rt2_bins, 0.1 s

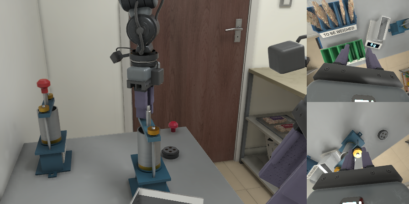R 465 -78 209, 0 0 -100, -58 -82 0, 25. L 392 370 284, 41 -19 -89, -42 -91 0, 50. Camera 588 614 496, -19 -92 -35, -98 21 -1

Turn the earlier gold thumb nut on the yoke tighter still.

0 128 128 128 128 128 95 255 128 128 128 128 128 128 118
